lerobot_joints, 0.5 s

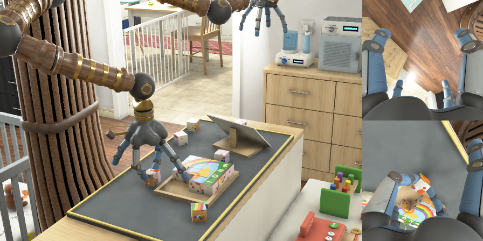R joints 75 85 -122 118 68 -64 -34, 510 -408 67, 2 0 -100, 11 99 0, 36, tips 0 -27 179, 132 0 168, 0 29 179, -132 0 168. L joints 14 66 60 80 -58 -113 9, 575 754 290, 0 0 -100, 0 -100 0, 195, tips 0 110 179, 110 0 179, 0 -110 179, -110 0 179. Torso joints 464. Base. Camera 1180 -1656 801, -38 85 -37, 92 39 -4
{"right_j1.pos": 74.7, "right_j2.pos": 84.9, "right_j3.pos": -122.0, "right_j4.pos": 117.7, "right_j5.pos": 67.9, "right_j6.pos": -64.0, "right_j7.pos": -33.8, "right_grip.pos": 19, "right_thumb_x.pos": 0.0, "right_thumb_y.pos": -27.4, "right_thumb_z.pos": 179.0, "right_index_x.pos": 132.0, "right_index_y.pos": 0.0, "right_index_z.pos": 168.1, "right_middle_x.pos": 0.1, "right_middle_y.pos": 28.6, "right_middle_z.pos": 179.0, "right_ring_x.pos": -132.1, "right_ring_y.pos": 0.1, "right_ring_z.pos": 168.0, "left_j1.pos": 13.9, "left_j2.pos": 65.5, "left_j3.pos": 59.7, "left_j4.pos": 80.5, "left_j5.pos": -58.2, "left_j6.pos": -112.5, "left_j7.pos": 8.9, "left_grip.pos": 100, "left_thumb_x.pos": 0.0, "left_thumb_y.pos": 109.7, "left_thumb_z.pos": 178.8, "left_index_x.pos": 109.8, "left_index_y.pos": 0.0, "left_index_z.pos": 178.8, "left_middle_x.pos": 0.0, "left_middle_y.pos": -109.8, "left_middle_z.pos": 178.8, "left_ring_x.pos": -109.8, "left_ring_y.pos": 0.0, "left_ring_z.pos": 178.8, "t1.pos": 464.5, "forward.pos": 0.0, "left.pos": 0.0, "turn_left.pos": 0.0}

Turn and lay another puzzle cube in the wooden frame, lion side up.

{"right_j1.pos": 72.3, "right_j2.pos": 84.6, "right_j3.pos": -120.2, "right_j4.pos": 113.8, "right_j5.pos": 70.2, "right_j6.pos": -64.5, "right_j7.pos": -36.0, "right_grip.pos": 11, "right_thumb_x.pos": 0.0, "right_thumb_y.pos": -24.0, "right_thumb_z.pos": 177.3, "right_index_x.pos": 132.6, "right_index_y.pos": 0.0, "right_index_z.pos": 167.5, "right_middle_x.pos": 0.0, "right_middle_y.pos": 23.9, "right_middle_z.pos": 177.2, "right_ring_x.pos": -131.8, "right_ring_y.pos": 0.0, "right_ring_z.pos": 168.2, "left_j1.pos": 13.9, "left_j2.pos": 65.5, "left_j3.pos": 59.7, "left_j4.pos": 80.6, "left_j5.pos": -58.2, "left_j6.pos": -112.6, "left_j7.pos": 8.8, "left_grip.pos": 100, "left_thumb_x.pos": 0.0, "left_thumb_y.pos": 109.7, "left_thumb_z.pos": 178.8, "left_index_x.pos": 109.8, "left_index_y.pos": 0.0, "left_index_z.pos": 178.8, "left_middle_x.pos": 0.0, "left_middle_y.pos": -109.8, "left_middle_z.pos": 178.8, "left_ring_x.pos": -109.8, "left_ring_y.pos": 0.0, "left_ring_z.pos": 178.8, "t1.pos": 464.5, "forward.pos": 0.1, "left.pos": 0.1, "turn_left.pos": 0.0}
